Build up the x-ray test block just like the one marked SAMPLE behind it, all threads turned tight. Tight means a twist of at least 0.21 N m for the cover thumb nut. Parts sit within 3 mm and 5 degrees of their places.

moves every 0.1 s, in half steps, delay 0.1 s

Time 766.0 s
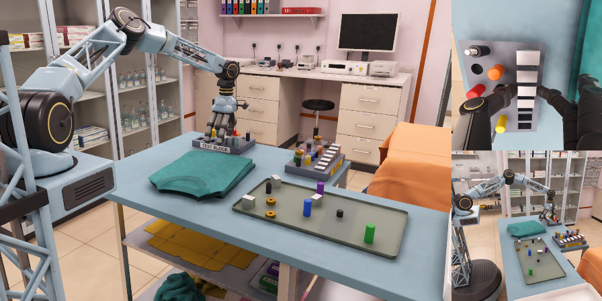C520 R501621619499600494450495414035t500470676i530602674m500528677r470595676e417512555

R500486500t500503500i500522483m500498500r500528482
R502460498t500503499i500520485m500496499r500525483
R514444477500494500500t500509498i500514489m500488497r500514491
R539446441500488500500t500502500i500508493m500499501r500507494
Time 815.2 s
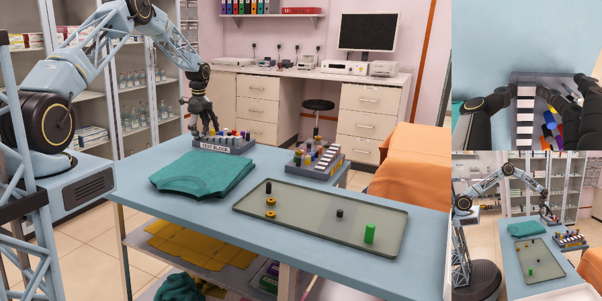C520 R473624635502600504549496587034t500470676i530595676m500528678r470595676e426494544

Rt500496500m500503500
Ri500513494m500504500r500513493
Rt500497500i500516491r500517491
Ri500520488r500516490
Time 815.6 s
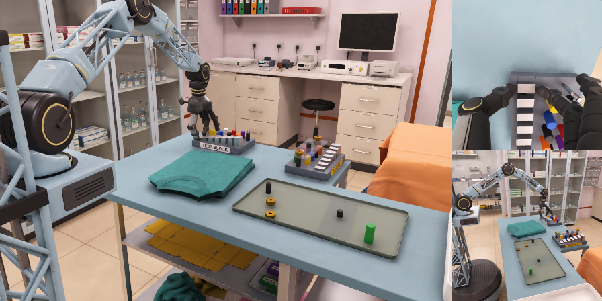C520 R473624635502600504549496587039t500467676i530602672m500530678r470603672e426494544

R500486500i500517488m500501500r500515490
R500460500r500512491e489484496
R505430491t500504500i500508494m500497500r500510492
R512410474t500505500m500496500r500504496
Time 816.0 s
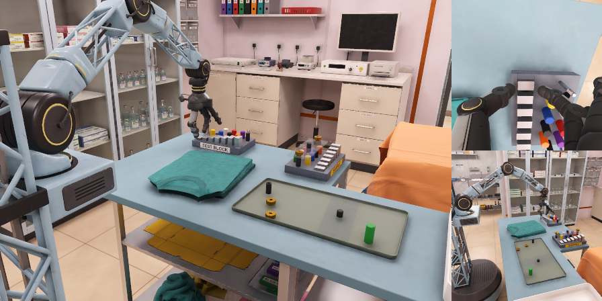C520 R473619635502600504549496587041t500466676i530621660m500531678r470622660e425493543

R531418444500498500500t500505500m500496500
R548450409t500505500m500496500
R558482387498496500500t500501500m500499500
R563496378t500505499i500498502m500494499r500503498
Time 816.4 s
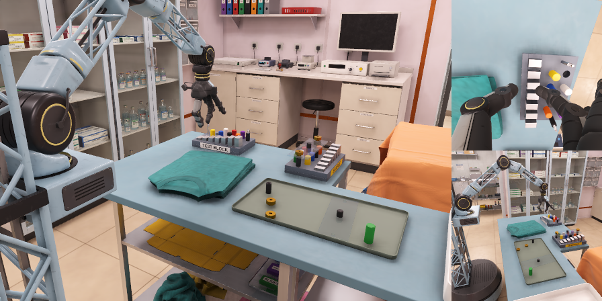C520 R480606621502600504548495587031t500472676i530625657m500526678r470620661e426480534

R561498378498496500500t500502500i500500499m500499500r500504496
R561500378498496500500i500499500m500498500
R561500380t500507498i500498502m500491497r500498501
R563500380498498500500t500501500i500503497m500499500r500501499
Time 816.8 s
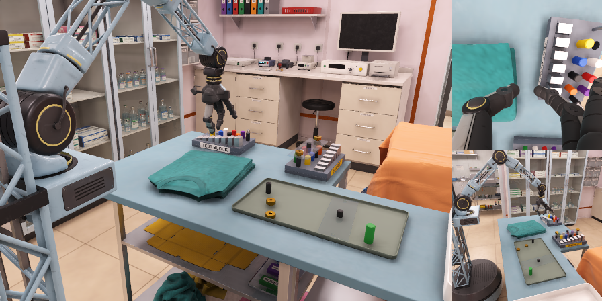C520 R493605597502600504546495589026t500474676i530620661m500524677r470623658e432469521

R563500378498496500500t500499500m500502501r500502499
R563500378i500505496
R563500378500496500500i500503497
R561500380i500504496
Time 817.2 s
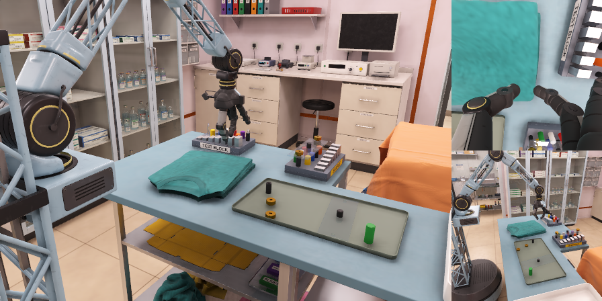C520 R505605572502600504544496590025t500475675i530623659m500523678r470625657e439462509

R563498380500496498500i500502498
R561500380e526484451
R561500378498496500500e529486453
R561500378e532490450
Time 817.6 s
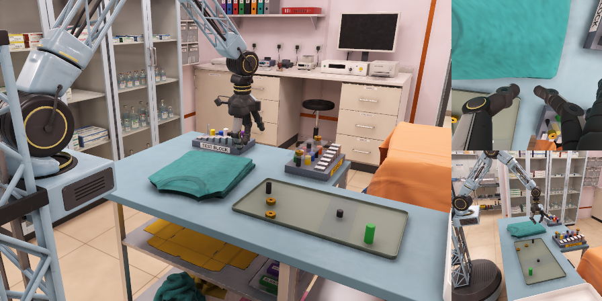C520 R518605548502600504541495591026t500475675i530625656m500524678r470625657e445458497

R563502380498496500500e534492448
R563506378
R557518391500496500500
R546538411
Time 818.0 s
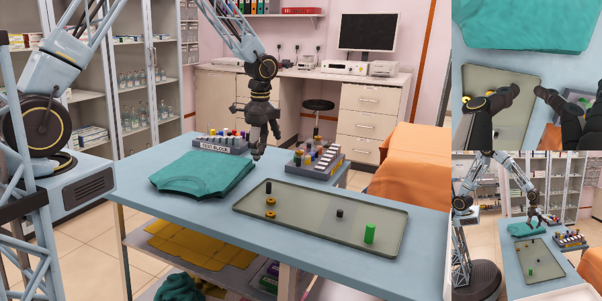C520 R530606523501600504539496592026t500475675i530625656m500524678r470625657e452456487

R531552440498498498500
R515550469498498498500
R506536489
hold
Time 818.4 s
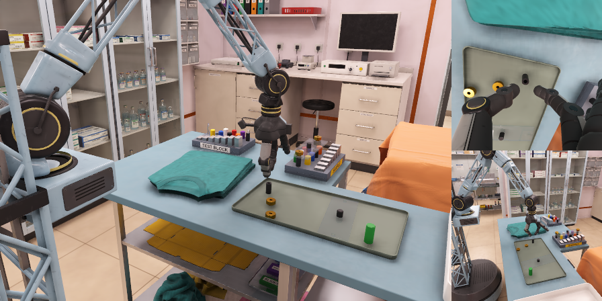C520 R536616513501600504537496593026t500475675i530625656m500524678r470625657e461460483

R500504500
hold
hold
R500522500500502500500
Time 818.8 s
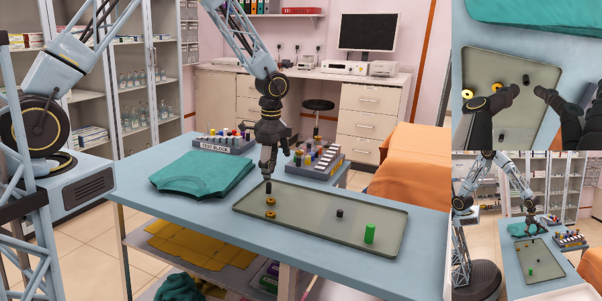C520 R536617512502600504537496593026t500475675i530625656m500524678r470625657e462461483

R500544500500504500500
R500554502
R500544502t500501500m500499500
R500526500500500500500t500504500m500496500
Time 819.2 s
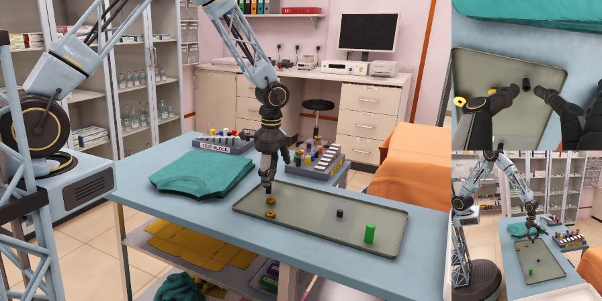C520 R536625513501600504539496592026t500475675i530625656m500524678r470625657e465464485

hold
R500502500t500504500m500495500
Rt500504500m500495500
Rt500504500m500495500
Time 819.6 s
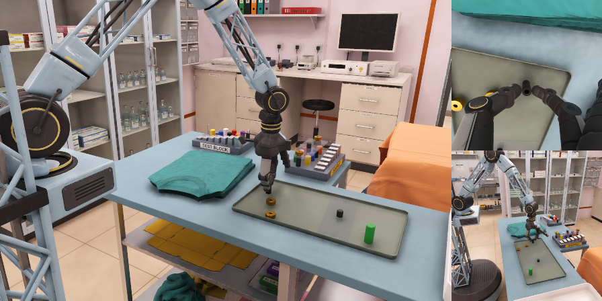C520 R536627513501600503539496592017t500478675i530625656m500519678r470625657e467466486

Rt500501500m500499500
Rt500504499i500497502m500493497r500499501
R500486500t500509496i500493506m500485493r500495504
R500460500t500513494i500493506m500479490r500492507
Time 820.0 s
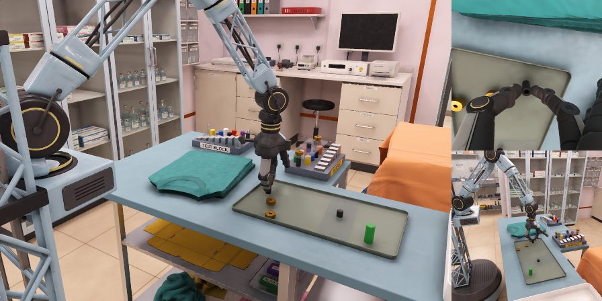C520 R536627513501600503539496592014t500480676i530623658m500517678r470624657e467466486

R497426507500498500500i500492506m500480492r500493506
R492396515500496500500t500513495i500492506m500480492r500492506
R484386539i500492506r500491506
R474394565500496500500i500492505r500493505
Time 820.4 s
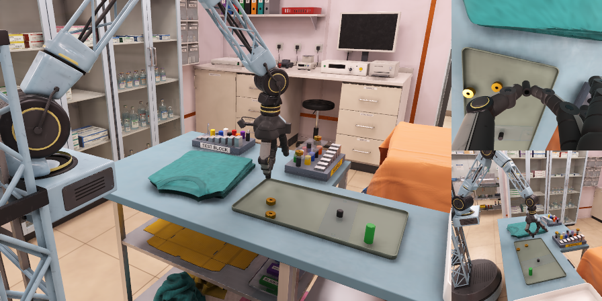C520 R535611515502600504537496593011t500481675i530614665m500516677r470614666e460459483

R463424593i500492505r500492505
R456462613498496502500i500492505r500492505
R450488624498496502500i500492505e471510558
R449500630i500492504r500495503
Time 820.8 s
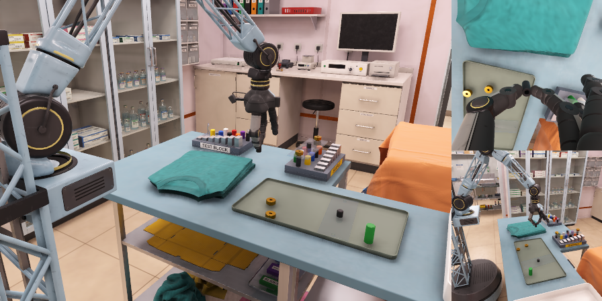C520 R528598534501600503535496594011t500481675i530604672m500516677r470605672e449454486

R449500630502496500500
R448500628502496500500i500496502r500497501
R450500628502496500500i500497501
R450500628500496500500i500497501r500498501
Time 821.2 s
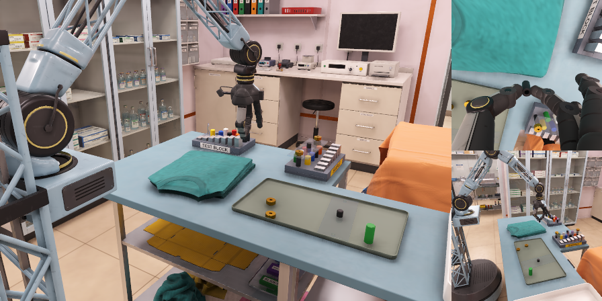C520 R516598563501600503533496594011t500481675i530597675m500516677r470600674e444459501

R450500628r500496502
R450500626502496500500
R450498626502496500500
R450500626502496500500
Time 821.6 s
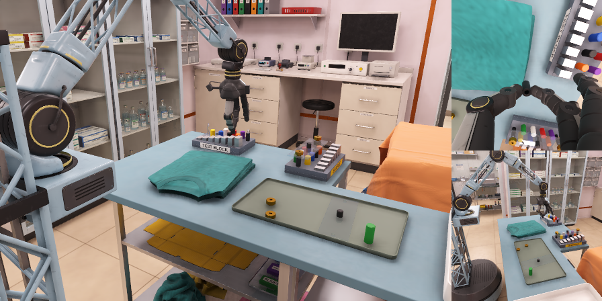C520 R507598586501600503530497595011t500481675i530594676m500516677r470596676e441464510

R450500628
R450500628502496500500
R450498628502496500500
R450500628502496500500
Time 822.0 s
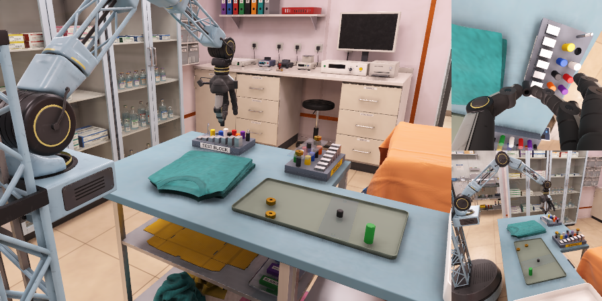C520 R497598612501600503528497596011t500481675i530594676m500516677r470596676e438473523

R450500628502496500500
R450500628
R455506619502496500500
R459516606
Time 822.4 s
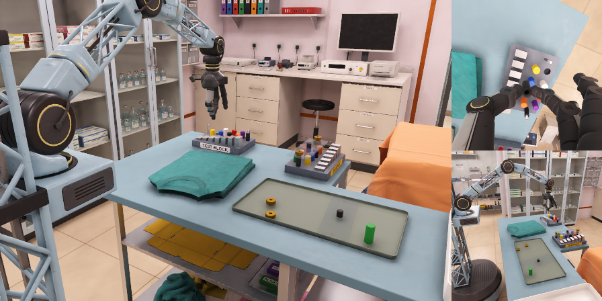C520 R487598638501600503526497597011t500481675i530594676m500516677r470596676e435488537

R470526578
R484532547502498502500
R493528519
R499516506
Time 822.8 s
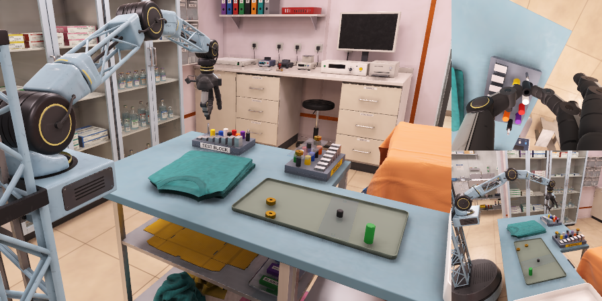C520 R481603652501600503524497597011t500481675i530594676m500516677r470596676e434504547

hold
hold
hold
R502506500
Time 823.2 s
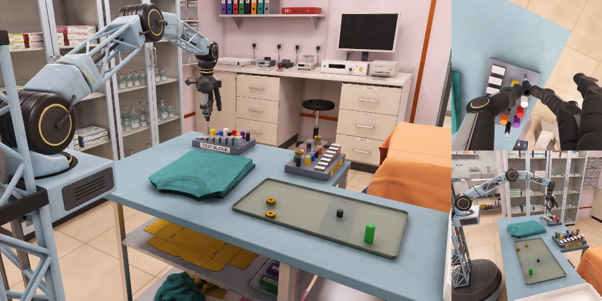C520 R481605652501600504524496597011t500481675i530594676m500516677r470596676e434506547

R502512500
R502516500
R502518500
R500530500
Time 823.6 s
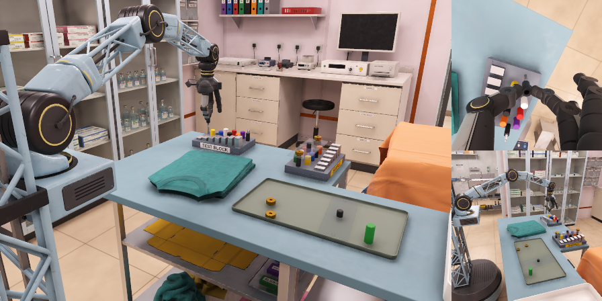C520 R481607653500600504524496597011t500481675i530594676m500516677r470596676e435507548

R500544500
R500550500
R500544500
R502536500e493516507
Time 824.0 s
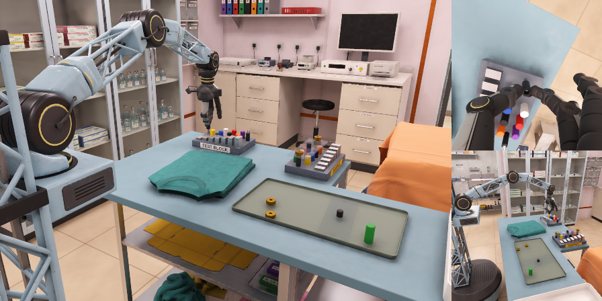C520 R482615653500600504524496597011t500481675i530594676m500516677r470596676e435510549

R500530500e493514507
R500518500
hold
hold
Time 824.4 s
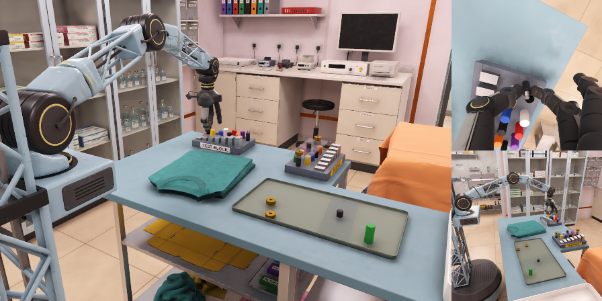C520 R482621653500600504524496597011t500481675i530594676m500516677r470596676e435513550

hold
R500500500
Rt500506498m500490496
Rt500501500m500499500
Rt500499500m500501500
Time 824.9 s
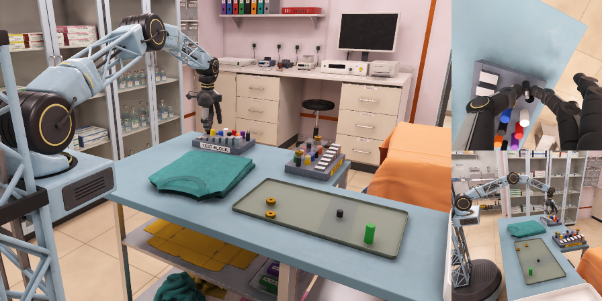C520 R482621653501600504524496597012t500481675i530594676m500516677r470596676e435513550

hold
Rt500499500m500500499
Rt500499500m500501500
Rt500497500m500502500
hold
Ri500504498m500502500r500504498
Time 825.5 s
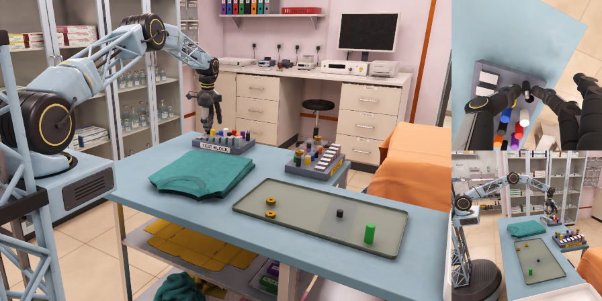C520 R482621653501600504524496597018t500478675i530594676m500519678r470596676e435513550

Ri500515492m500502500r500516491
R500484500i500517491r500520488
R500458500t500499500i500520488m500502500r500519487
R505426491t500496500i500516489m500504500r500513490
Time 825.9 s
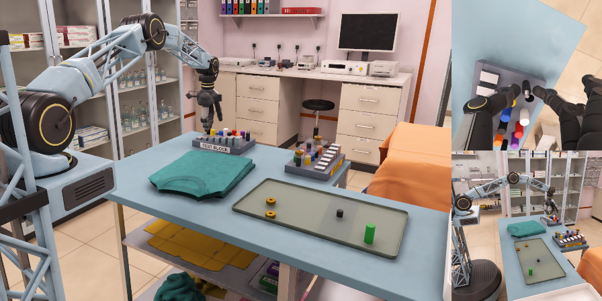C520 R482619653501600504524496597021t500476675i530609669m500521678r470612667e435513550

R510404476i500512491r500509493
R526412447r500506495
R544444414500498500500i500503497
R560478385i500501499
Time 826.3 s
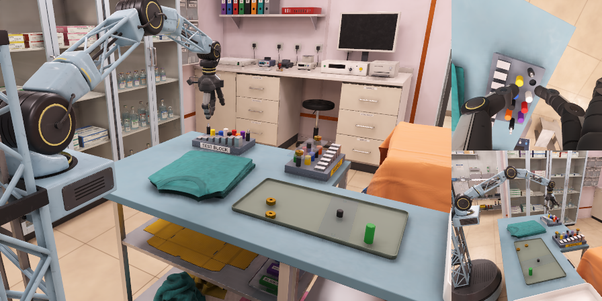C520 R485602646501600505524495597028t500473675i530624658m500525678r470624658e434501545

R566494375500498500500i500501499r500502498
R565498376498498500500i500504497
R565500376498498500500
R565500378498498500500i500502498
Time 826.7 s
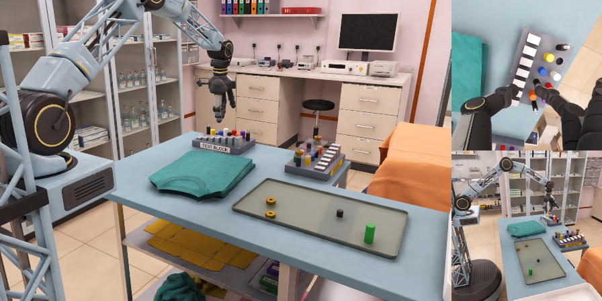C520 R498601621501600505522495597029t500473675i530624658m500525678r470623659e439483531

R565498376
R565500378498498498500
R565500376498496498500
R565500376
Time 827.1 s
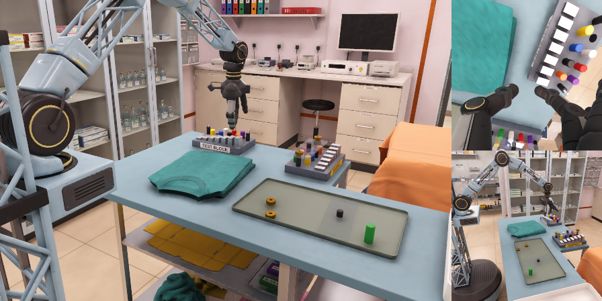C520 R511601596501600505521495598029t500473675i530625656m500525678r470623659e445473518

R566498375
R567500377498498500500e525476445
R565500378e526478447
R565500378500498500500e527480445
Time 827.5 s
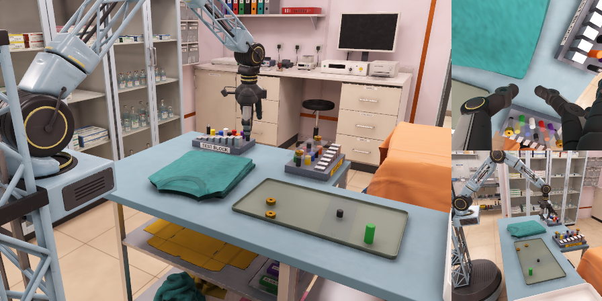C520 R524601571501600505519495598029t500473675i530625656m500525678r470623659e450466506

R565500376500498500500
R565500376
R565500378498498500500
R565500378
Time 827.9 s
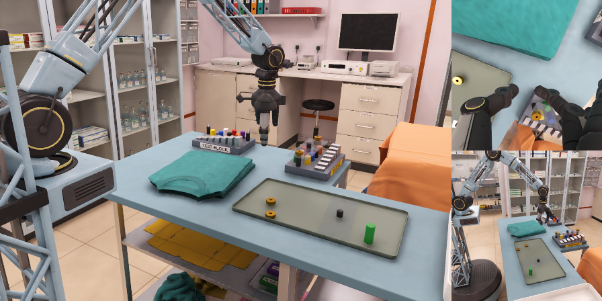C520 R537600546501600505517495598029t500473675i530625656m500525678r470623659e456462494

R565500376498498500500
R565500376
R565498378500498498500
R567500377500498498500
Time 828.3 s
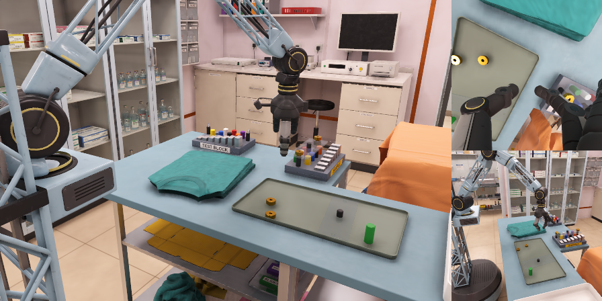C520 R550601521500600505516495599029t500473675i530625656m500525678r470623659e463462482

R565498376498498500500
R565500376498498500500
R565500378
R565500376500498498500
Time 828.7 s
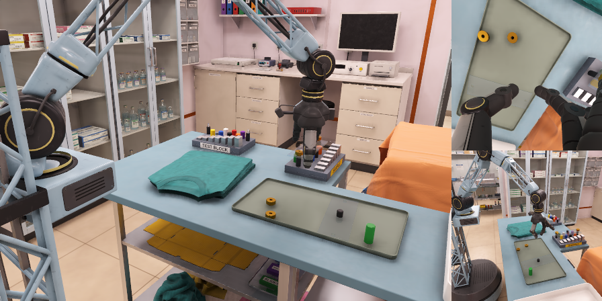C520 R564600496500600504514496599029t500473675i530625656m500525678r470623659e471463471

R565500376
R566500375500498500500
R567500377500498500500
R565504378498498500500e541532453
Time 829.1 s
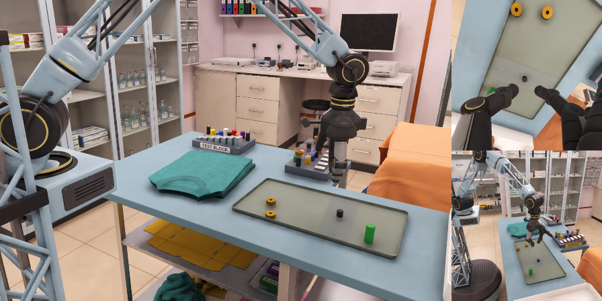C520 R577600471500600505513495599029t500473675i530625656m500525678r470623659e478466459

R563510378498498498500e543536452
R555530394e545544454
R543554416500498498500e546548460
R528566449e538546475
